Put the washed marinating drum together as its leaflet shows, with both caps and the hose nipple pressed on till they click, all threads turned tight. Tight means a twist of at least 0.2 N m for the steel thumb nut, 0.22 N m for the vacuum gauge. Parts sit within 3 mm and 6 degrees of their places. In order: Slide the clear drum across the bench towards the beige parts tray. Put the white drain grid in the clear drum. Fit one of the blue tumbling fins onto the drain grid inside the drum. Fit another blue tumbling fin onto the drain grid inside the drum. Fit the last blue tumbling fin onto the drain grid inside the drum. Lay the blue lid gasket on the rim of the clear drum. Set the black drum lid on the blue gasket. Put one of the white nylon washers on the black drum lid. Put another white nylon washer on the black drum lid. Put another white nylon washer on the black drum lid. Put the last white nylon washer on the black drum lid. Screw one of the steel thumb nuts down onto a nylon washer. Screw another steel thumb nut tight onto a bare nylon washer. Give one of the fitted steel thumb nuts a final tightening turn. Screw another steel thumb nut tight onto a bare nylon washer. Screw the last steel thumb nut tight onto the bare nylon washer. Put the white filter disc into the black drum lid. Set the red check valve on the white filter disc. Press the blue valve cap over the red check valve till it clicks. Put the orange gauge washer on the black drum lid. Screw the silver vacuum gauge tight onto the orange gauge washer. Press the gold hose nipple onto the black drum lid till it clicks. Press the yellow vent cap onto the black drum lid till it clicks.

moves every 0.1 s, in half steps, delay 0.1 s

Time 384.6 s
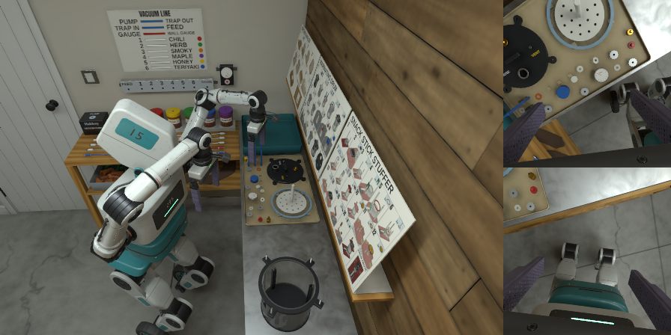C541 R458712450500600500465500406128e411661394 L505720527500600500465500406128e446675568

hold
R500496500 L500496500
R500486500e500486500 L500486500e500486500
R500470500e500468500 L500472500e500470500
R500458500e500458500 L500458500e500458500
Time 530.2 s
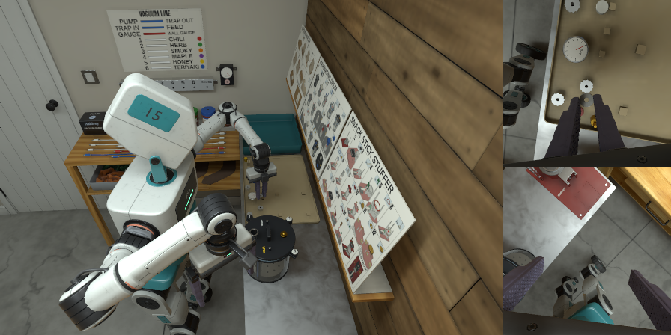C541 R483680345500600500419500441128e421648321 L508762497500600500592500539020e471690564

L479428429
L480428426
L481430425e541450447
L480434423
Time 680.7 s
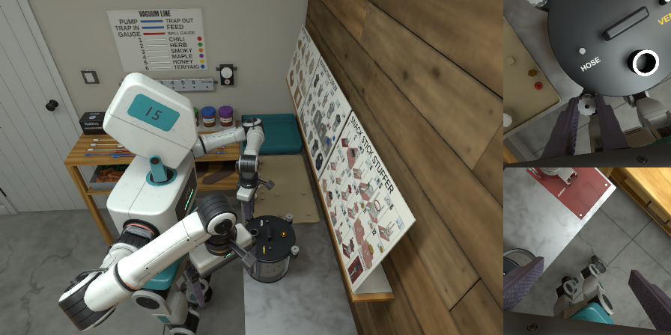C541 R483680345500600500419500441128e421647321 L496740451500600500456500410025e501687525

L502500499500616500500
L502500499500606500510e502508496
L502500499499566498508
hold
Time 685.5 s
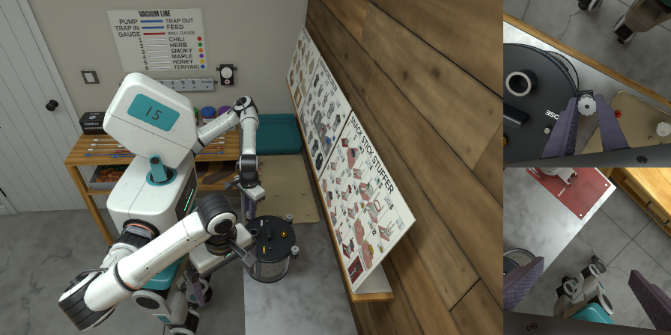C541 R483680345500600500419500441128e421647321 L496740451500600500446500584025e493663526

L502500499500612500500
L502500499499614498500
L502500499499614498500e507520503
L502500499500612500500
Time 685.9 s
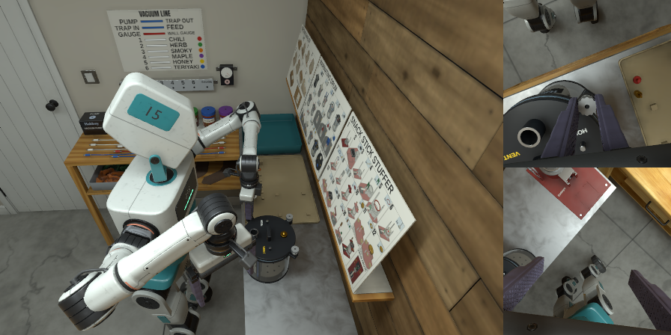C541 R483680345500600500419500441128e421647321 L496740451500600500528500596025e495669527

L502500499500612500500
L502500499499612498500
L502500499499612498500e506518501
L502500499500612500500
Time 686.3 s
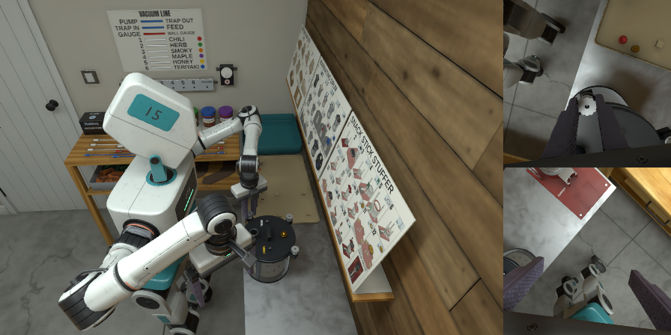C541 R483680345500600500419500441128e421647321 L496740451500600500591500541025e497674526

L502500499500612500500
L502500499500612500500
L500500500500614500500e504516499
L500500500500614500500
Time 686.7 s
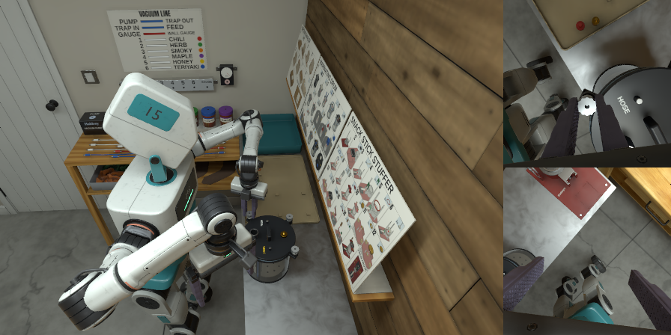C541 R483680345500600500419500441128e421647321 L496740451500600501591500458025e499678526

L502500499500612500500
L502500499500612500500
L502500499500612500500e503512498
L502500499500612500500
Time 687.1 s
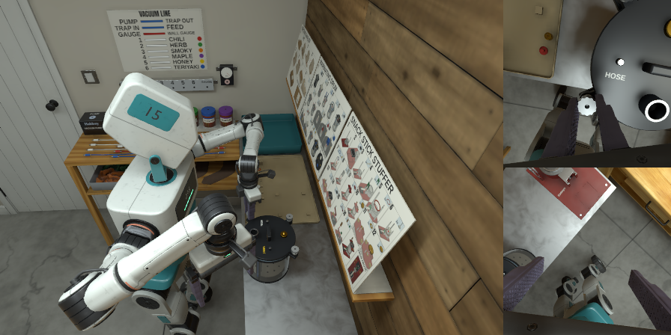C541 R483680345500600500419500441128e421647321 L496740451500600500527500404025e500682526

L502500499500612500500
L502500499500612500500
L502500499500612500500e503514500
L502500499500612500500
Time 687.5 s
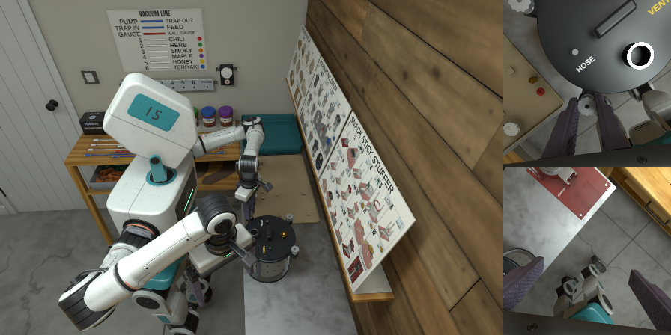C541 R483680345500600500419500441128e421647321 L496740451500600500445500417025e500686525

L502500499500606500510
L502500499500566500508
L502500499500522500500
hold
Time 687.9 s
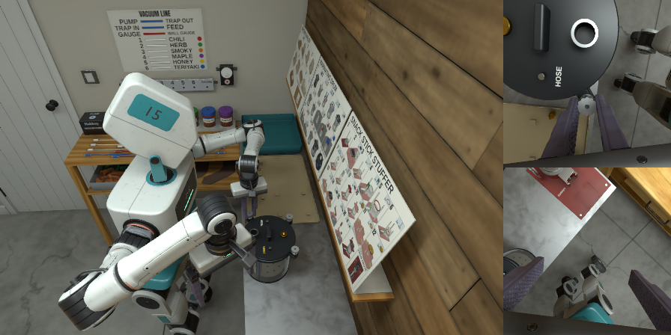C541 R483680345500600500419500441128e421647321 L496740451500600500404500473025e501689525

hold
hold
L498500501500492500500
L498500501500452500500
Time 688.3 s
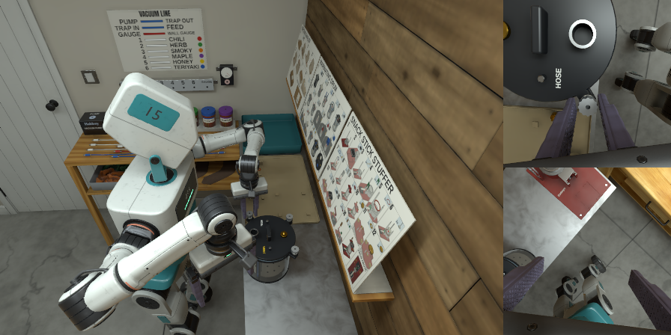C541 R483680345500600500419500441128e421647321 L496740451500600500403500474033e501689525

L500500500500410500500e497482502
L500500500500392500500
L500500500500388500500
L500500500500386500500
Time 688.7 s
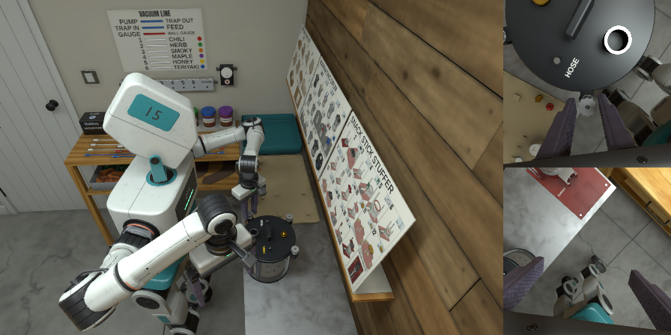C541 R483680345500600500419500441128e421647321 L496740451501600500433501426033e500686525

L500500500500388500500e497484502
L500500500498388501500
L500500500498388501500
L500500500500388500500e495480503
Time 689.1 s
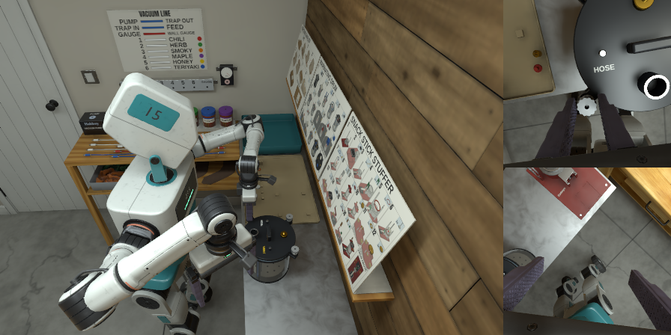C541 R483680345500600500419500441128e421647321 L496740451500600500512500401033e500683526

L500500500500388500500
L500500500500388500500
L500500500500388500500e493480505
L500500500500388500500
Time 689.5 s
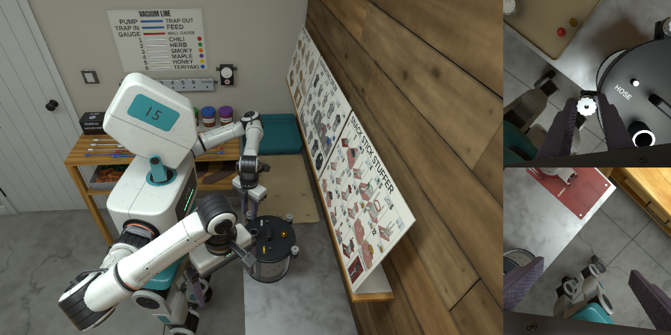C541 R483680345500600500419500441128e421647321 L496740451500600501583500445033e499679526

L500500500500388500500
L500500500500388500500
L500500500500388500500e492476506
L500500500499388498500
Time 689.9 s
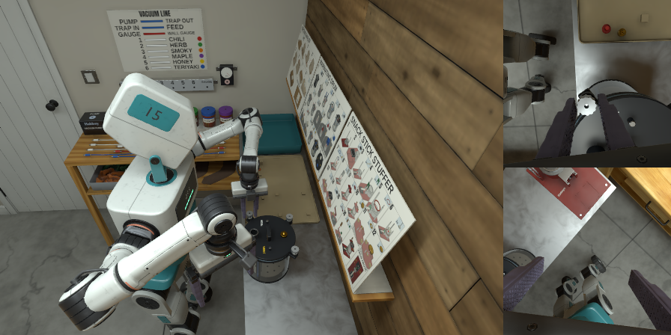C541 R483680345500600500419500441128e421647321 L496740451499600500596500527033e497675526

L500498500500388500500
L500500500500388500500
L500500500500388500500e490474500
L498500501500388500500
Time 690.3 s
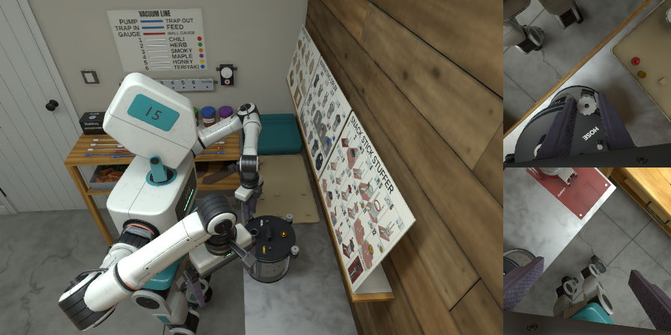C541 R483680345500600500419500441128e421647321 L496740451500600500542500591033e496670527

L500498500500388500500
L500500500500388500500
L502500499500388500500
L500500500500388500500e487470495
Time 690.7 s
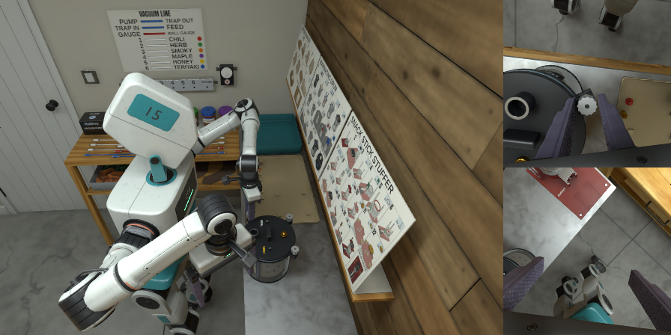C541 R483680345500600500419500441128e421647321 L496740451500600500459500591033e493665526

L499500498500394500488
L500500500500434500500
hold
L500500500
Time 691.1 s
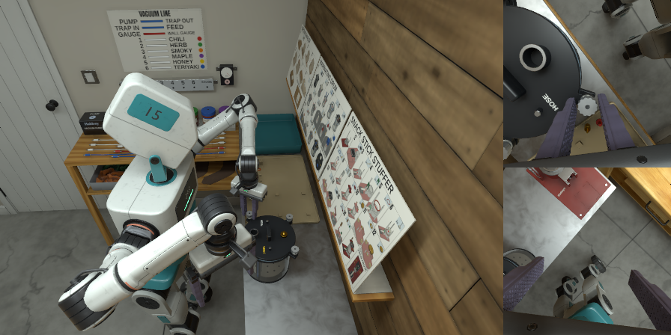C541 R483680345500600500419500441128e421647321 L496740451500600500409500542031e491660525

hold
hold
L502500499500500500494
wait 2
L502500499500548500500
L502500499500596500500
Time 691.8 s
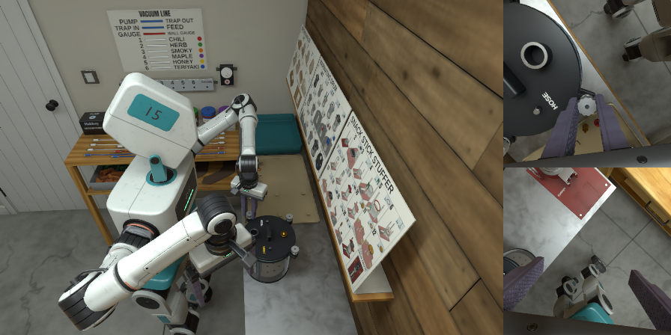C541 R483680345500600500419500441128e421647321 L496740451500600500409500541025e491660525

L502500499500612500500
L502500499500612500500
L502500499500612500500e508520501
L502500499500614500500
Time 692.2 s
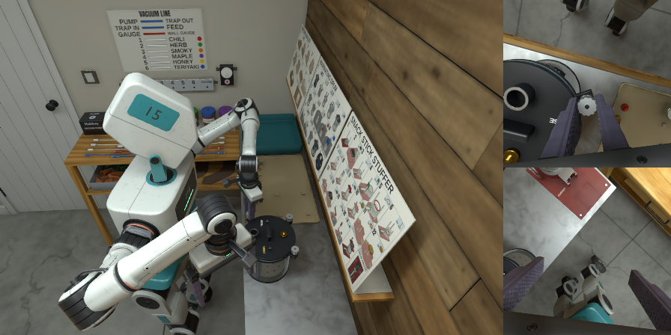C541 R483680345500600500419500441128e421647321 L496740451500600500464500593025e494666526

L502500499500614500500
L502500499500612500500
L502500499500612500500
L502500499500612500500e507518503
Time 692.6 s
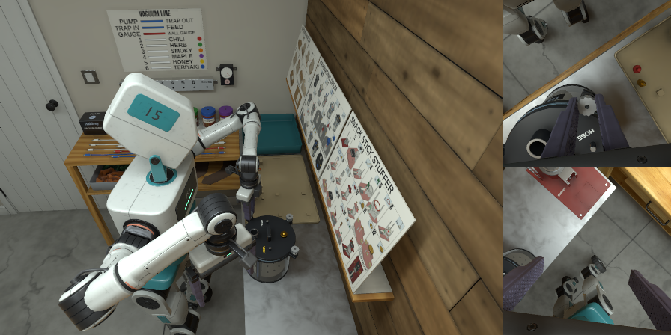C541 R483680345500600500419500441128e421647321 L496740451500600500548500588025e496671526

L502500499500612500500
L502500499500614500500
L502500499500614500500
L502500499498612501500e504516499
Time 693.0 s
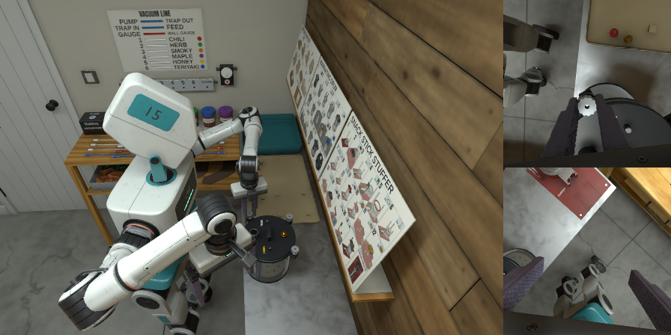C541 R483680345500600500419500441128e421647321 L496740452500600501598500521025e498675526

L502500499498612501500
L502500499500612500500
L500500500500614500500
L500500500500614500500e503514498
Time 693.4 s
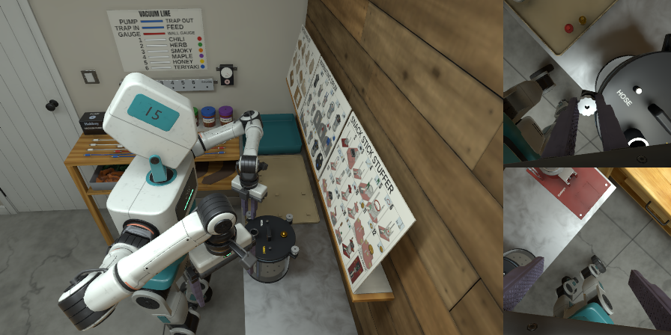C541 R483680345500600500419500441128e421647321 L496740451500600500580500440025e499679526

L500500500500612500500
L500500500500612500500
L500500500500612500500
L500500500500612500500e503512498
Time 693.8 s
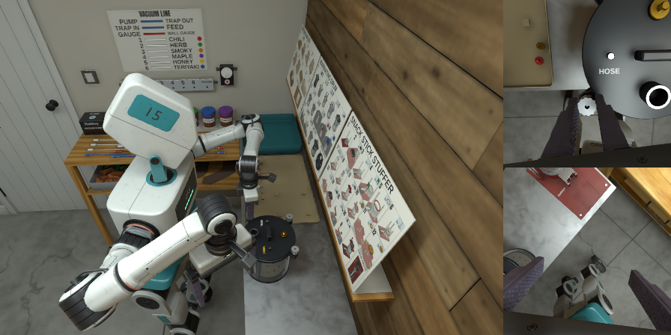C541 R483680345500600500419500441128e421648321 L496740451500600500506500400025e500683526

L500500500500612500500
L500500500500612500500
L500500500500612500500
L500500500500606500510
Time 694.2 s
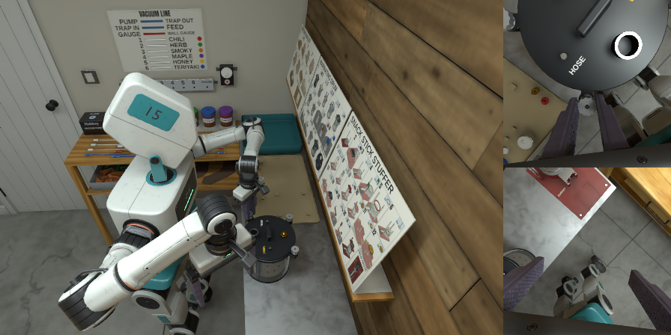C541 R483680345500600500419500441128e421647321 L496740451500600500428500430025e500687525

L500500500500566500507
L500500500500522500500
hold
L500500500500492500500e498492501
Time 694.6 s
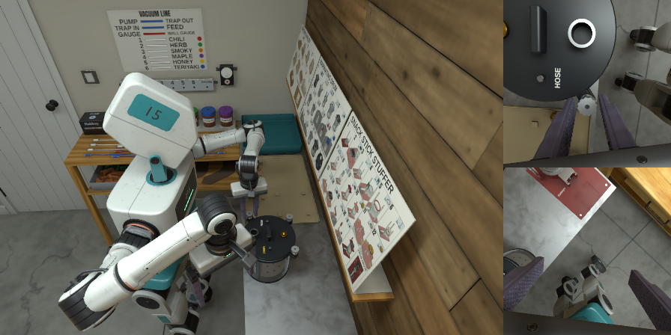C541 R483680345500600500419500441128e421647321 L496740451500600500403500474035e501689525

L500500500500452500500e497484502
L500500500500408500500
L500500500500390500500
L500500500500388500500
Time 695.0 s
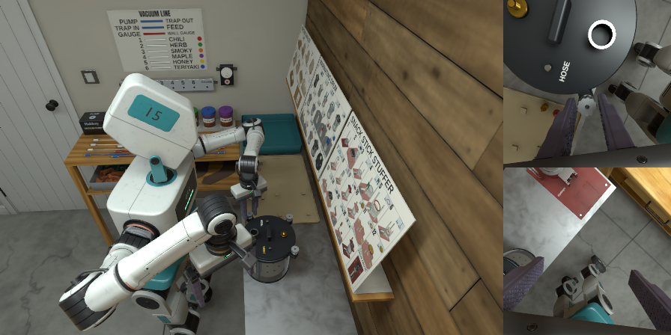C541 R483680345500600500419500441128e421648321 L496740451500600500419501442032e500687525

L500500500500388500500
L500500500500388500500e496482505
L500500500500388500500
L500500500498388501500
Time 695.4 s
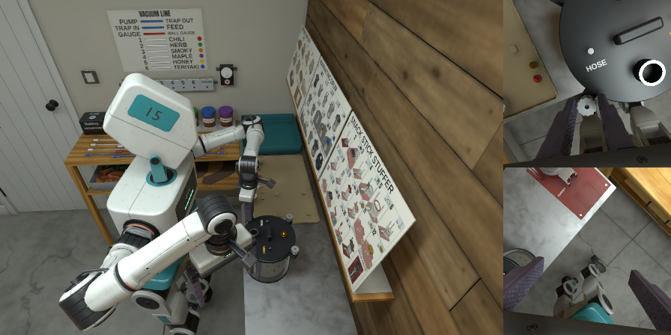C541 R483680345500600500419500441128e421647321 L496740451500600501491501400032e500684525

L500500500498388501500
L500500500500388500500e495480503
L500500500500388500500
L500500500500388500500
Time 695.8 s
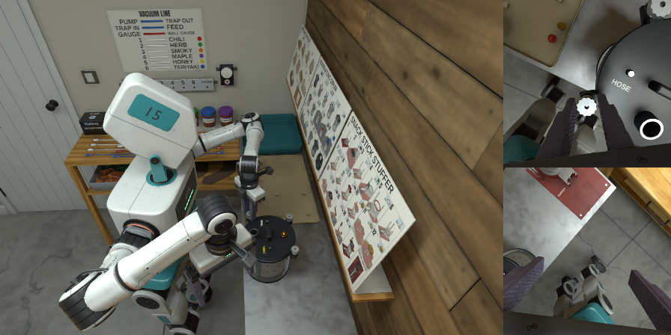C541 R483680345500600500419500441128e421647321 L496740451500600500570501428032e499680526

L500500500500388500500
L500500500500388500500e492476503
L500500500500388500500
L500498500500388500500
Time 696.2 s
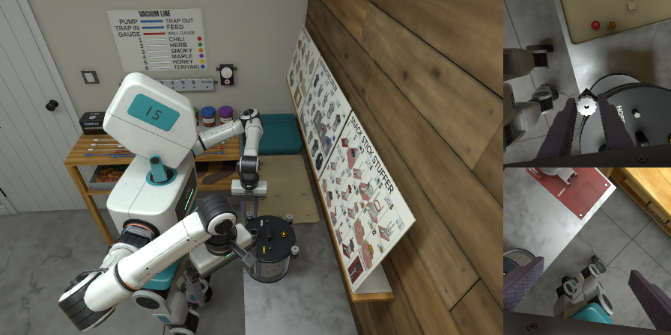C541 R483680345500600500419500441128e421647321 L496740451499600500600501506032e498676526

L500500500500388500500
L500500500500388500500
L499500498500388500500e490474500
L500500500500388500500
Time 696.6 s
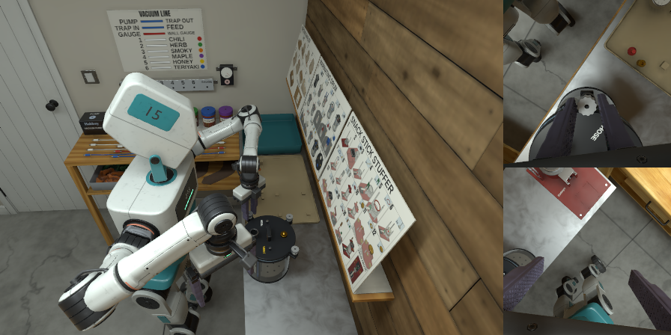C541 R483680345500600500419500441128e421647321 L496740451499600500561501580032e496672527

L500500500500388500500
L500500500500388500500
L500500500502388499500
L500500500500388500500e488470494
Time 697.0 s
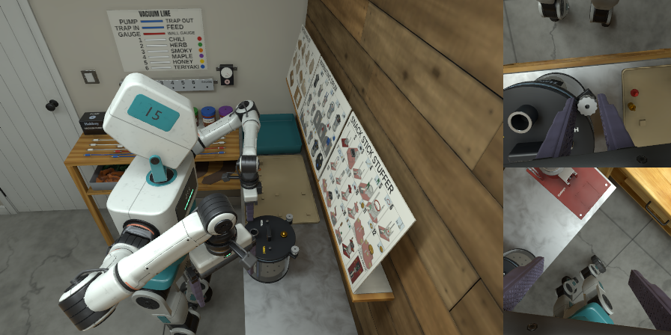C541 R483680345500600500419500441128e421647321 L496740451500600499479501598032e494667527

L500498500500388500500
L500498500500396500488
L500500500500434500500
hold
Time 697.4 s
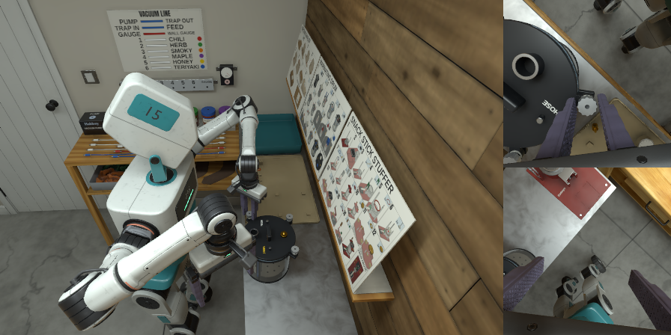C541 R483680345500600500419500441128e421647321 L496740451500600500413500550032e492661526

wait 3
L502500499500500500494
hold
hold
L502500499500548500500
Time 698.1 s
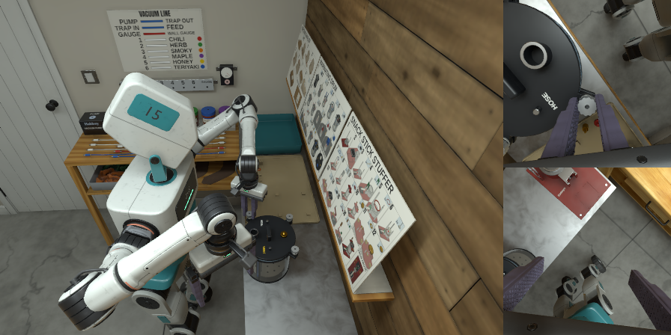C541 R483680345500600500419500441128e421647321 L496740451500600500409500541025e492660525

L502500499500596500500
L502500499500610500500
L502500499500612500500e509522506
L502500499500612500500
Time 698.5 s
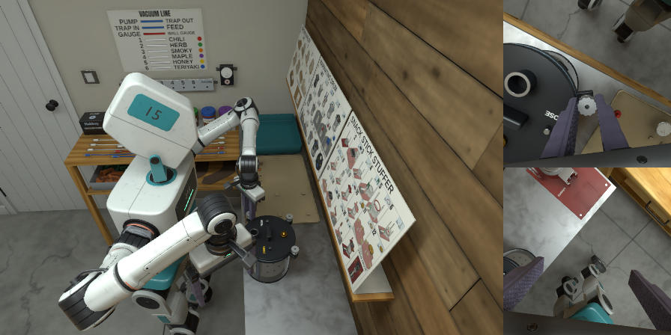C541 R483680345500600500419500441128e421647321 L496740451500600500446500584025e494665526

L500500500500612500500
L500500500500612500500
L500500500500612500500e507520503
L500500500500612500500
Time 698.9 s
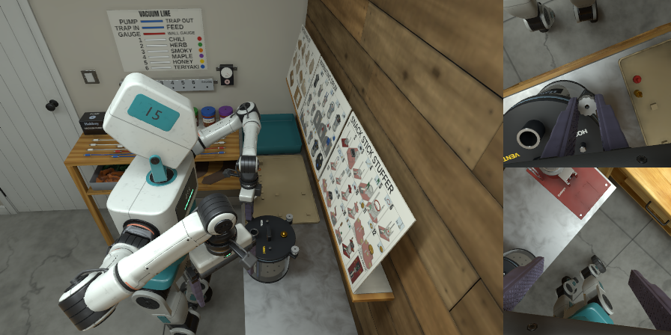C541 R483680345500600500419500441128e421647321 L496740451500600500528500596025e496670527

L500500500500612500500
L500500500500612500500
L500500500500612500500e506516498
L500500500500612500500
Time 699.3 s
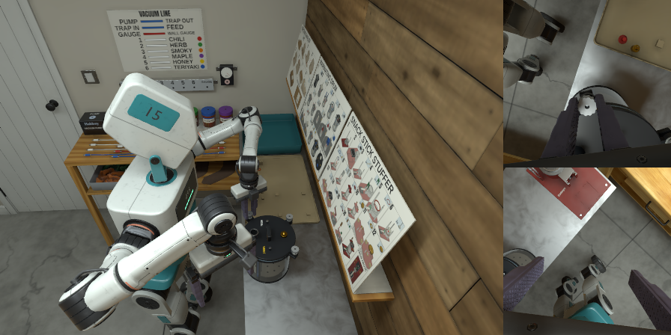C541 R483680345500600500419500441128e421647321 L496740451500600500591500541025e497675527

L500500500500614500500
L500500500500614500500
L500500500500612500500e504514495
L500500500500612500500
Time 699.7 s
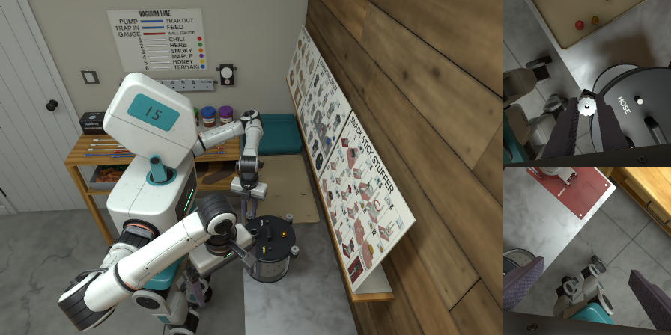C541 R483680345500600500419500441128e421647321 L496740451500600500590500457025e499679526

L500500500500612500500
L500500500500612500500
L502500499500612500500e504512495
L502500499500612500500
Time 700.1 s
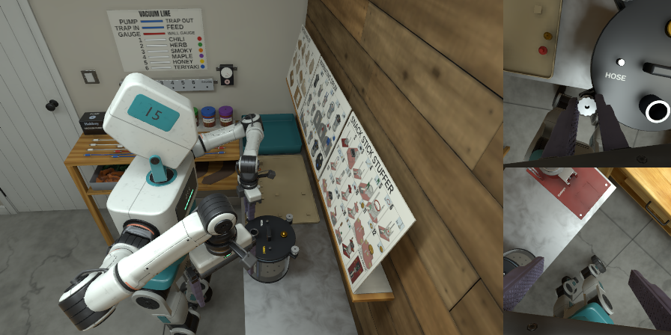C541 R483680345500600500419500441128e421647321 L496740451500600500527500404025e500683526

L502500499500612500500
L502500499500612500500
L502500499499612498500e502512496
L502500499499612498500
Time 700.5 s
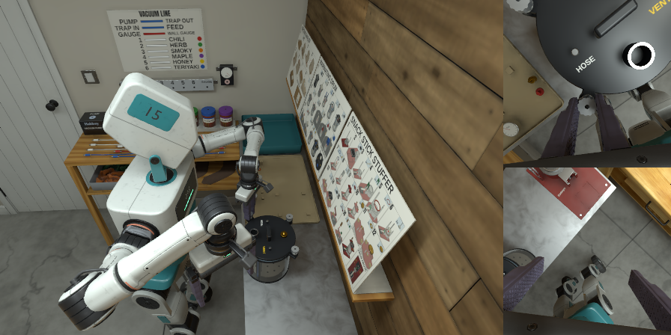C541 R483680345500600500419500441128e421647321 L496740451500600500445500417025e500687525

L502500499499606498510
L502500499500566500508
L502500499500522500500
hold
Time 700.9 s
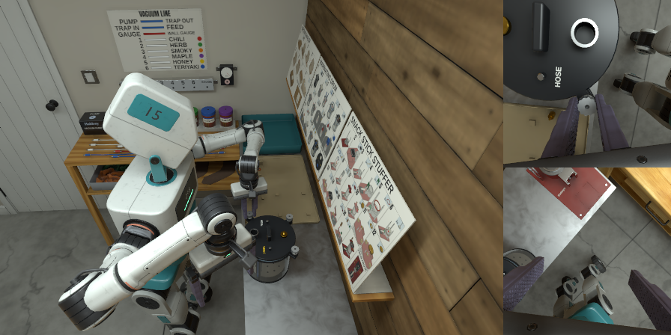C541 R483680345500600500419500441128e421647321 L496740451500600500404500473025e501689525

hold
hold
L498500501500492500500
L498500501500452500500
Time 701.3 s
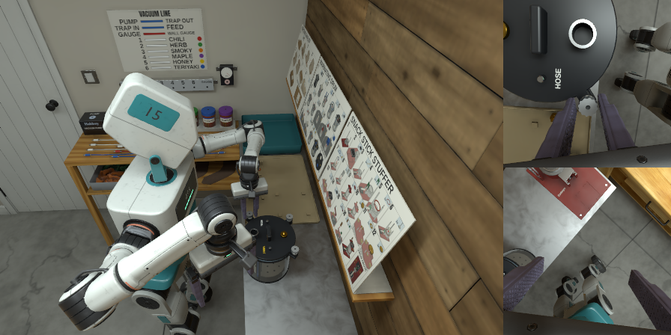C541 R483680345500600500419500441128e421647321 L497740451500600500403500474033e501689525

L500500500500410500500e497482502
L500500500500392500500
L500500500500388500500
L500500500500386500500
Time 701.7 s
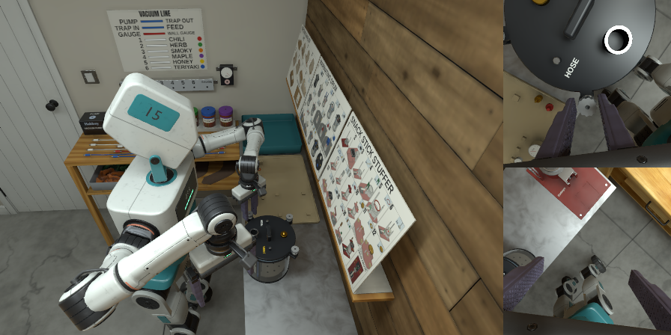C541 R483680345500600500419500441128e421647321 L496740451500600500433500426033e500686525

L500500500500388500500e497482502
L500500500500388500500
L500500500498388501500
L500500500498388501500e494480502
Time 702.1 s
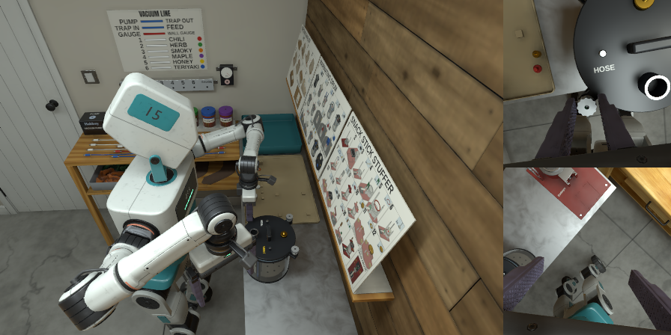C541 R483680345500600500419500441128e421647321 L496741451500600501512500401033e500683525

L500500500500388500500
L500500500500388500500
L500500500500388500500
L500500500500388500500
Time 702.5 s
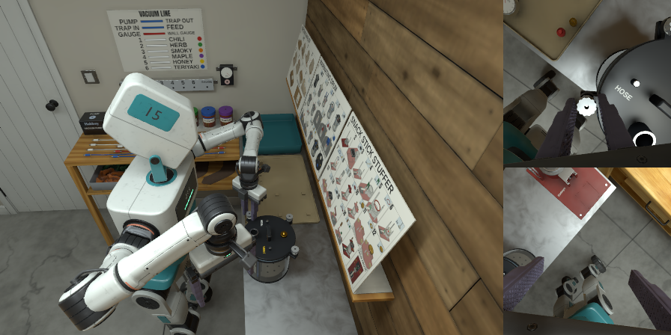C541 R483680345500600500419500441128e421647321 L496741451500600500583500445033e499679526

L500500500500388500500e494480502
L498500501500388500500
L500500500499388498500
L500500500499388498500e492478503
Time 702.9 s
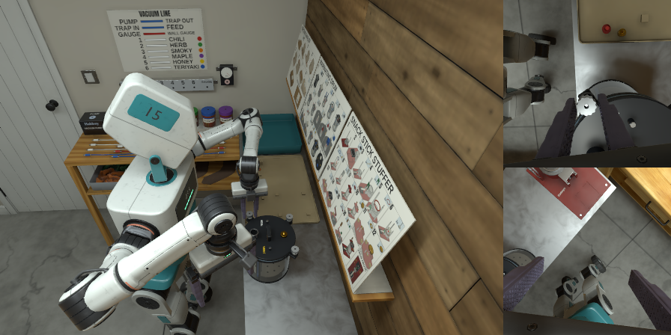C541 R483680345500600500419500441128e421647321 L496741451500600501596500527033e498675526

L500500500498388501500
L499498498498388501500
L500500500500386500500e492478499
L500500500500388500500
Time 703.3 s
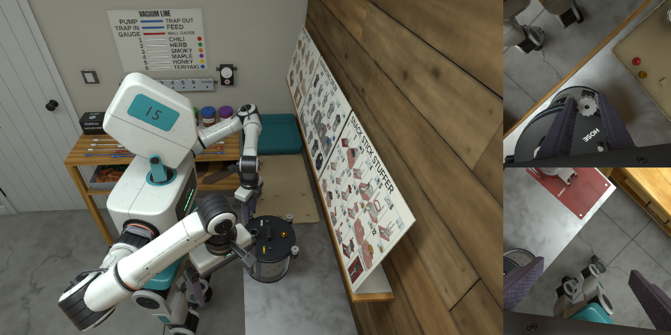C541 R483680345500600500419500441128e421647321 L496741451500600499542501591033e496671527

L500500500500388500500
L500500500500388500500e489472495
L500500500500388500500
L500500500500388500500
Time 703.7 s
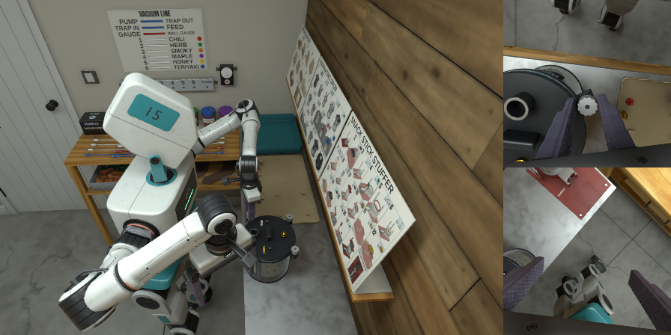C541 R483680345500600500419500441128e421647321 L496741451500600499459501591033e494666526

L500500500500396500467
L500500500501436502500
L500498500500478500500
hold
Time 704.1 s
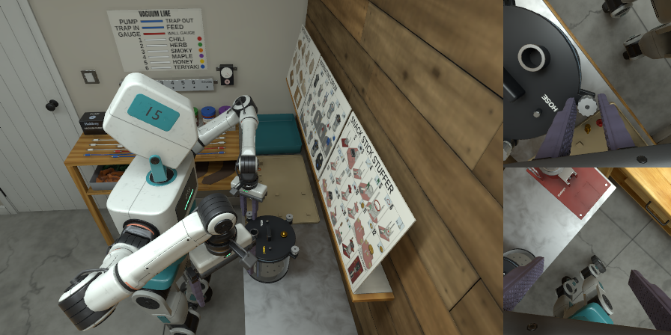C541 R483680345500600500419500441128e421647321 L496741451500600500409500543033e492661526

L500500500500500500500
hold
hold
hold
L500500500500550500500
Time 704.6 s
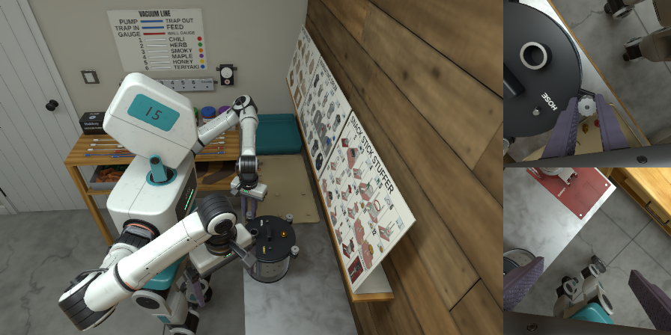C541 R483680345500600500419500441128e421647321 L496741451500600500409500541025e492661526

L500500500500598500500e508518504
L502500499500612500500
L502500499500614500500
L502500499500614500500
